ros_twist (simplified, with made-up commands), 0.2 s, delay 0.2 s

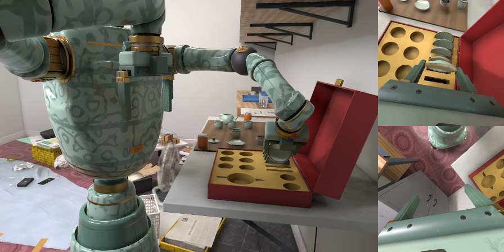R 384 -156 259, 0 0 -100, 0 100 0, 110. L 539 241 100, -33 61 -72, 88 47 -1, 74. Base. Camera 823 -562 362, -61 76 -23, 78 63 1

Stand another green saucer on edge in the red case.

right_twist: {linear: {x: 0.000, y: 0.000, z: 0.000}, angular: {x: 0.00, y: 0.00, z: 0.00}}
right_gripper: {position: 0.110}
left_twist: {linear: {x: 0.000, y: 0.000, z: 0.000}, angular: {x: 0.00, y: 0.00, z: 0.00}}
left_gripper: {position: 0.063}
cmd_vel: {linear: {x: 0.000, y: 0.000}, angular: {z: 0.00}}
